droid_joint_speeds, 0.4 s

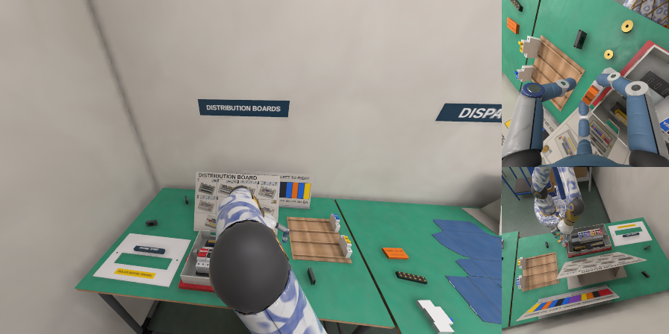R joints -71 30 -52 106 -7 66 -66, 435 85 153, 0 -54 -84, 1 84 -54, 41, tips 0 -24 144, 28 12 146, -29 13 146. Torso joints 522. Base. Camera 30 158 720, 86 6 -51, 7 -100 0

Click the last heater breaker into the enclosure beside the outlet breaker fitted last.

[-0.21, 0.17, 0.16, -0.29, 0.20, 0.30, 0.27, 0.81, 0.000, 0.000, 0.000, 0.000, 0.000, 0.000, 0.000, 0.000, 0.000, 0.002, 0.000, 0.000, 0.000]
